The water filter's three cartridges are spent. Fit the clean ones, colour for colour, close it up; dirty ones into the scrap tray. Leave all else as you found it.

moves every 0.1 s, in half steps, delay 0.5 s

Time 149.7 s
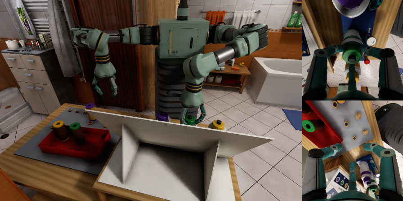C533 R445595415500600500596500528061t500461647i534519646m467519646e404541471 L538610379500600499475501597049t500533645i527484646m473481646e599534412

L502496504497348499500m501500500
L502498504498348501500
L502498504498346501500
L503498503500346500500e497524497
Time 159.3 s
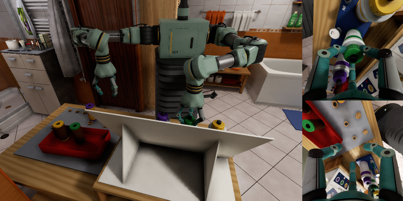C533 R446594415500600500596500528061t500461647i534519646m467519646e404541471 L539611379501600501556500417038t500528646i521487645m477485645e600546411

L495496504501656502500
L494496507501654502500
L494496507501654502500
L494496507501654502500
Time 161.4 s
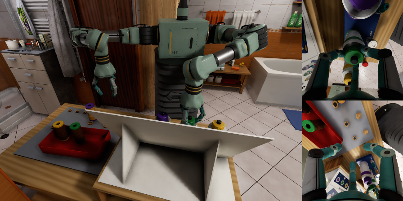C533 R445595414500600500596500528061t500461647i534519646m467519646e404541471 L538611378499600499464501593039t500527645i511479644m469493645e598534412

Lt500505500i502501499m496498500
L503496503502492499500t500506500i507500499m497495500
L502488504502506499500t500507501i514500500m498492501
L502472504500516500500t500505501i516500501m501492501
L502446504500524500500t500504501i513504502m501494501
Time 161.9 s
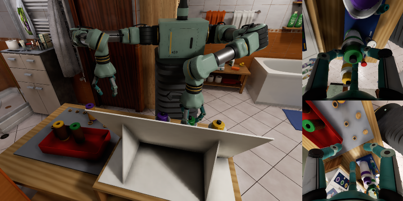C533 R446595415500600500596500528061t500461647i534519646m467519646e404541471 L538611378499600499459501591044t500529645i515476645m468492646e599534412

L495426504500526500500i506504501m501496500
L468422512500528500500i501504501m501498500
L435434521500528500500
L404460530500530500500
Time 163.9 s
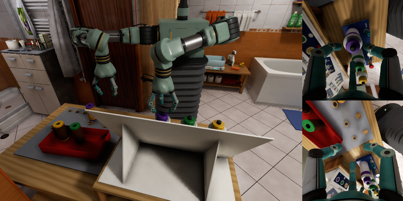C533 R446595415500600500596500528061t500461647i534519646m467519646e404541471 L509598386500600500499500600062t500539647i533480647m466481647e572528417

L504558505t500496500i496503500m504502500
L503560503t500488500i489507500m511505500
L502550504t500488500m511506500
L502530504t500495499i493504498m507503498
Lt500487494i481511491m520512491
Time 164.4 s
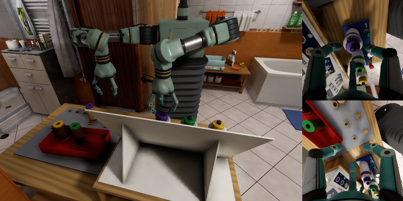C533 R446595415500600500596500528061t500461647i534519646m467519646e404541471 L509600386500600500499500600062t500539647i533480647m466481647e572528417

Lt500475487i469518479m534520479
Lt500468482i461521471m541524470
Lt500469482i462521471m541524469
L502500505500492500500i462520471m541525469
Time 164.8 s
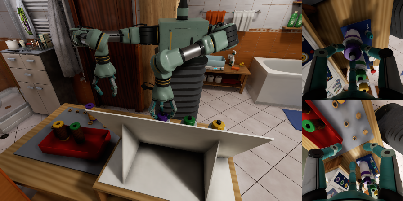C533 R446595415500600500596500528061t500461647i534519646m467519646e404541471 L510609386500600500499500600045t500529647i526485647m473484647e572534416

L502500504500454500500e496518500
L502498504500408500500
L502498504501372502500i460518471m539527469
L500498504501354502500i458515471m536529470
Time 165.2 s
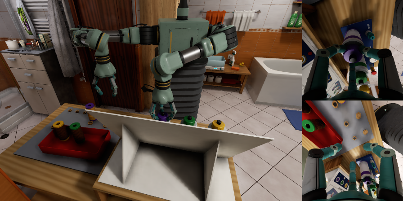C533 R446595415500600500596500528061t500461647i534519646m467519646e404541471 L510610386500600500499500600038t500526645i523488645m475484645e572535416

L498498505500348500500t500471483i456514470m534531470
L500498504500344500500
L501498506500344500500
L501498508500344500500
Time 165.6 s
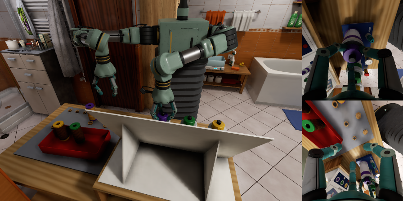C533 R446595415500600500596500528061t500461647i534519646m467519646e404541471 L510611386500600499472501596038t500525644i526492645m479481645e572536416

L500498511500344500500t500471484i460518471m538528470
L500498511501344502500
L499498512501344502500
L499498512499346503500e498524496
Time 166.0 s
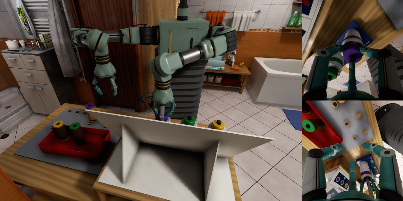C533 R445595414500600500596500528061t500461647i534519646m467519646e404541471 L510610385501600499411501546038t500525644i523488645m475484645e572537415

L497498512500346500500
L496498511500346500500i459516471m538528469
L494498511500346500500
L494498511500346500500
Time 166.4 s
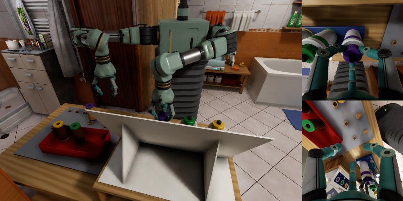C533 R446595414500600500596500528061t500461647i534519646m467519646e404541471 L510610385501600500407501464038t500525644i523488645m475484645e573539415

L493498510500346500500
L493498510500346500500
L493498508498344501500
L493498508498344501500
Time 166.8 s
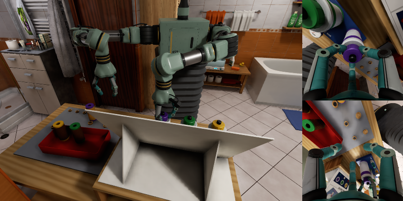C533 R446594414500600500596500528061t500461647i534519646m467519646e404541471 L511610385501600500464500407038t500525644i523488645m476484645e574541415

L492498506498346501500
L493498503500346500500t500476488i469515481m531521480e493530503
L495498502500346500500t500491497i488504496m512508496
L495498502500352500500t500500499i501499500m501499500
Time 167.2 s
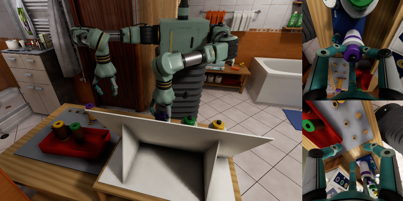C533 R446594415500600500596500528061t500461647i534519646m467519646e404541471 L511610386501600501545500411038t500526644i523488645m475485645e574543415

L496498502500392500500t500501500i502498500m499498500
L499500503500436500500t500501500i503497500m498497500
Lt500501500i503496500m497497500
L503498503499498503500t500504500i506495501m496497500
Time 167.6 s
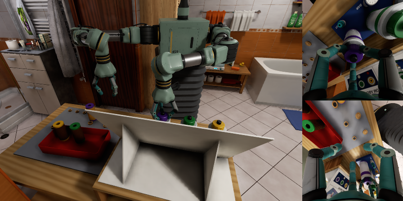C533 R446595415500600500596500528061t500461647i534519646m467519646e404541471 L510610386500600500597500474038t500528645i523490645m474487645e574546414

L503496503499542503500t500505501i506495501m497498501
L503496503501590502500t500506501m498498501
L503496501500626500500t500502501i502497501m498499501
L503496501500644500500i501498501
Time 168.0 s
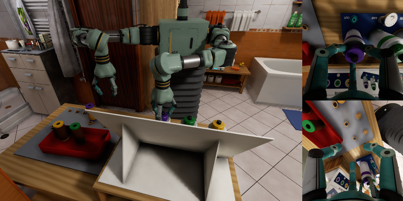C533 R445595415500600500596500528061t500461647i534519646m467519646e404541471 L509610386500600500596499529045t500532645i525488645m473485645e574550415

L503496501500650500500
L503496503500652500500
L503498503500654500500
L503498503501654502500
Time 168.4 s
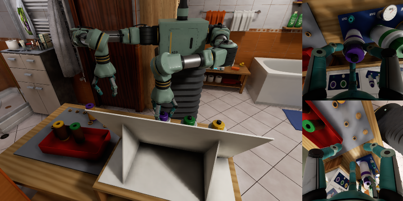C533 R445595415500600500596500528061t500461647i534519646m467519646e404541471 L509610386500600500600500504057t500537646i531483646m469482646e575549414

L502498504501654502500
L503496503500652500500
L503496503500652500500
L503496503500654500500
